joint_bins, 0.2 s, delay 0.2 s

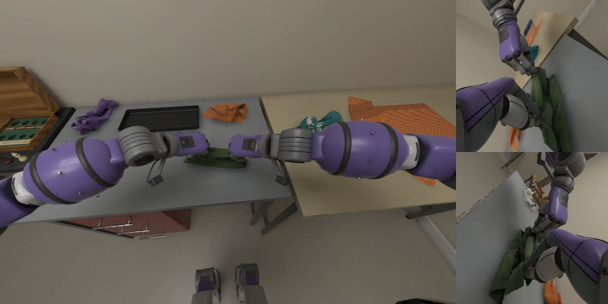R joints 82 56 -90 126 29 -37 9, 438 -69 905, 46 0 -89, 25 96 13, 0, tips 16 40 125, 24 51 125, 8 50 126, -10 43 56. L joints 67 52 -68 121 43 -42 -15, 459 67 906, 46 0 -89, -20 97 -11, 0, tips 16 -39 125, 24 -51 125, 9 -52 126, -10 -43 56. Torso joints 465. Base. Head -5 55. Camera 142 -6 1342, 57 -5 -82, -9 -100 0

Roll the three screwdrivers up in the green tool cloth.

105 128 134 133 93 126 139 0 128 128 128 128 128 128 128 128 128 128 128 128 107 132 132 136 95 134 137 0 128 128 128 128 128 128 128 128 128 128 128 128 128 128 128 128 128 128
